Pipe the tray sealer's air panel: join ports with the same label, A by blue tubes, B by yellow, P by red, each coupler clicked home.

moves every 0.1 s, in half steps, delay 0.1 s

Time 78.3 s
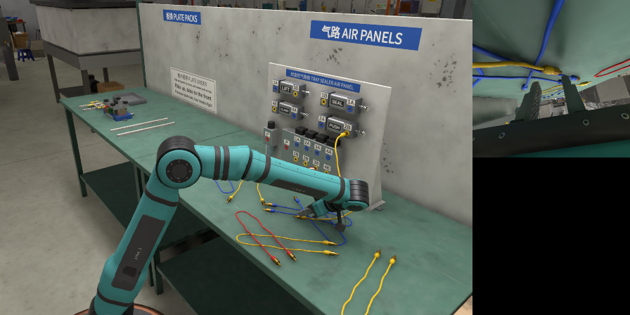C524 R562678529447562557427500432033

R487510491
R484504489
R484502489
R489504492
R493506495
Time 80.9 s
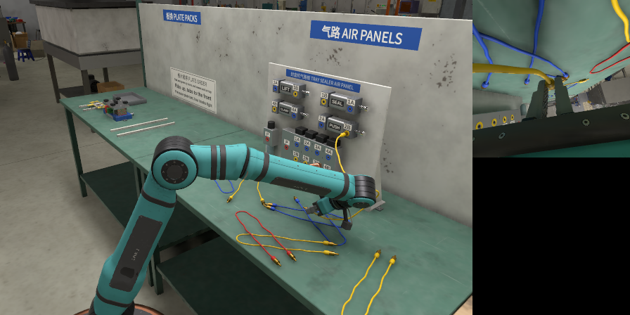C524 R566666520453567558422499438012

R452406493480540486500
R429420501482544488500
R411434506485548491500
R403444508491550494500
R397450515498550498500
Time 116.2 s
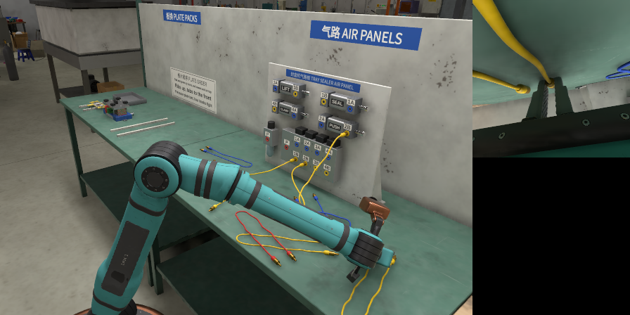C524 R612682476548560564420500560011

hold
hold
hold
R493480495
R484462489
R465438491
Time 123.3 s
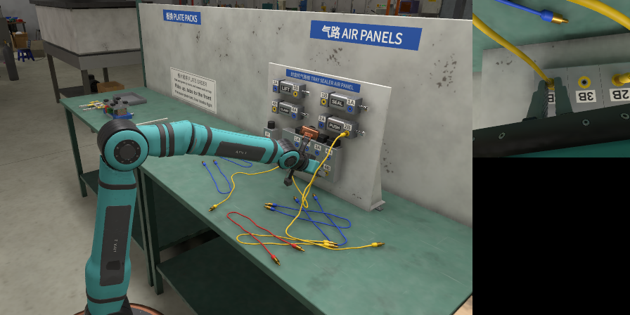C524 R586657565570556544439514578012

hold
hold
R509500506
R513500509
R518502512
R520502514
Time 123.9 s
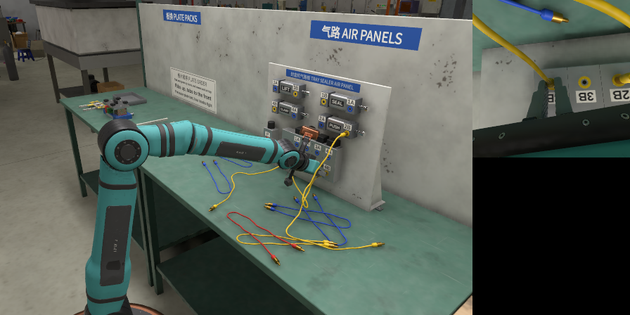C524 R586657565570556545439514578012

R522504514
R522504514
R522504514
hold
hold
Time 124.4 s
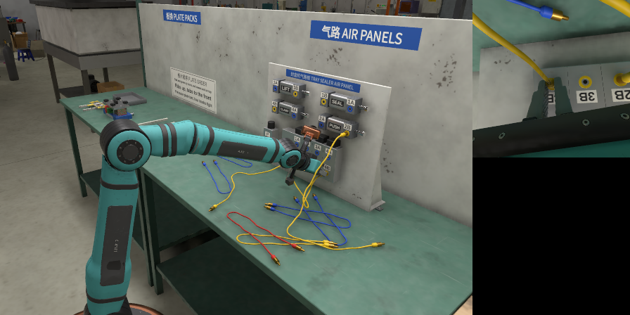C524 R588658566570556544439514578011

hold
hold
R506500503
R496496497
R494496497
hold
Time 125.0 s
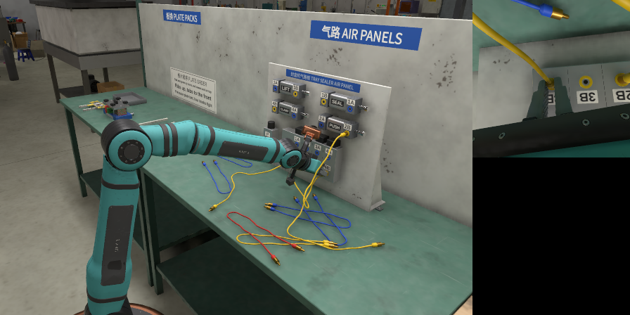C524 R588658566570556545439514578011

R494496497
hold
hold
R496496497500500500517
hold
hold
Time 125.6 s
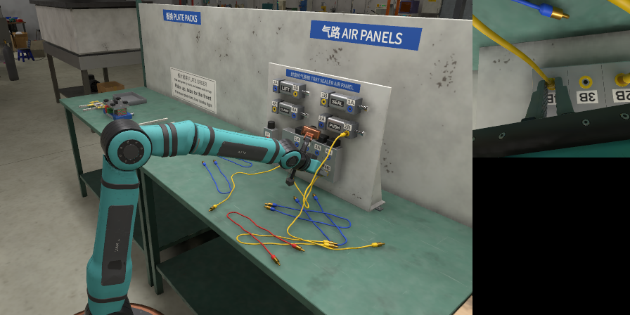C524 R587657566570556545439514578029

hold
R489490492
R473476483
R447458466
R422440449
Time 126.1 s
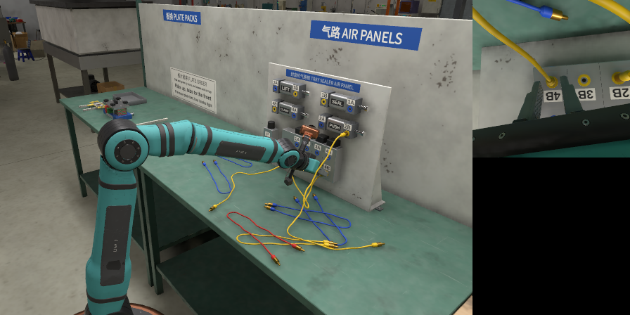C524 R584655564570555545439514578029

R402430435
R392428427
R386434423
R385440419
R386450413
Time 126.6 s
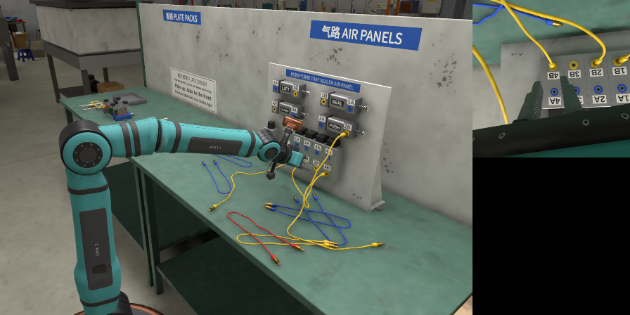C524 R561641548570555545439514578029

R390456404
R409468391
R438478376
R477492363500502502500
R513502358499506504500
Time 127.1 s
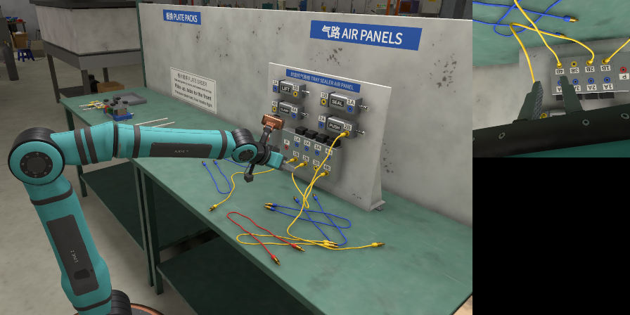C524 R548636525570555545440514578029

R543510360501510504500
R563514361501516504500
R576518366503518505500
R586520370503520507500
R593524375503520507500
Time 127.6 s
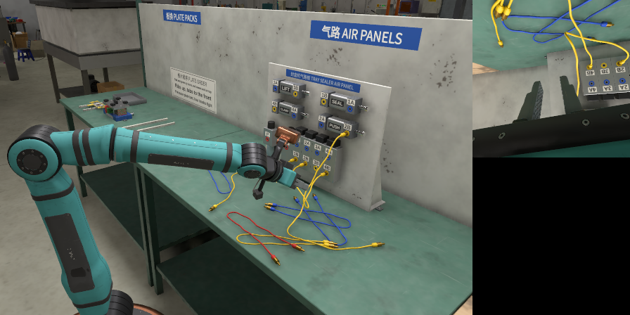C524 R559639501572557539446510584029

R600528381501522506500
R606530390501522506500
R615534400503522507500
R622536423503522505500
R631542454503520505500
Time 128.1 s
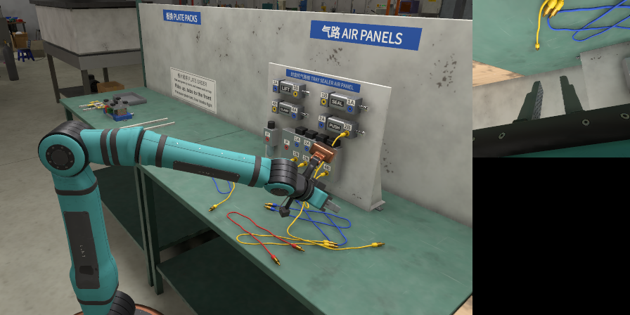C524 R583646479574560529459506591029

R629548494503520505500
R624554532503520505500
R612568554503522505500
R596584561504520503500
R576594549506518503500
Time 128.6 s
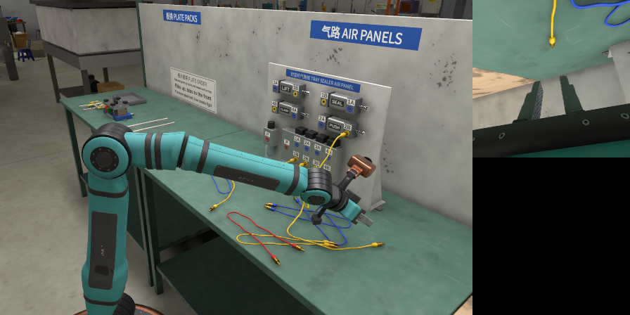C524 R607660485575563520472502596029

R553588530504516501500
R530568516504512501500
R513538507
hold
hold
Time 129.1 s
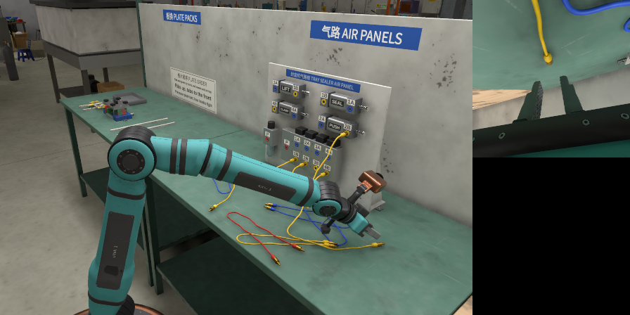C524 R612671488576563517479500598029

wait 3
R498498502
hold
R497498504
hold
R498498502
hold
hold
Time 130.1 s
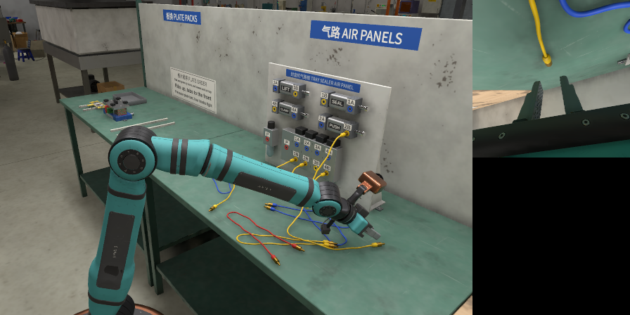C524 R612671488576563517478500598029

R504510501
R509524504500502500500
R515540505
R515548505
R512544502498502500500
R508536501
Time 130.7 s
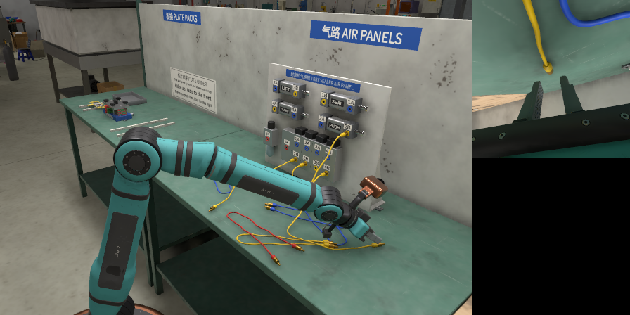C524 R615677489576563516479500598029

R504524501
R502514500
hold
R498500502
hold
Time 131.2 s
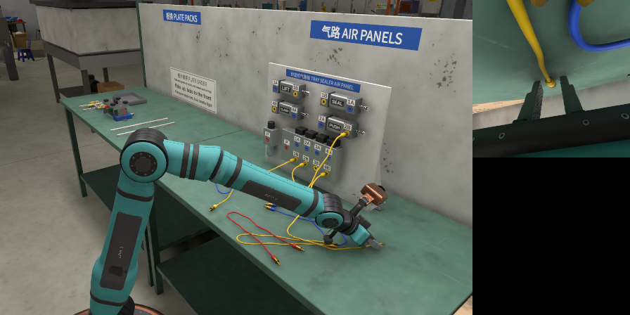C524 R616682489576563515480500598029

R498498502500500500472
hold
hold
hold
hold
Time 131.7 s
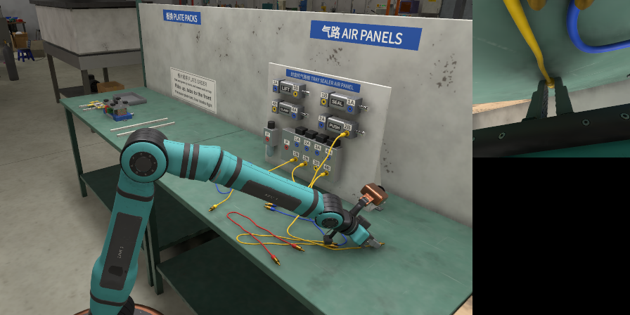C524 R616682489576563515480500598012

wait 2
R490482498
R480462496
R465436491
R451416489
R438398482500498500500
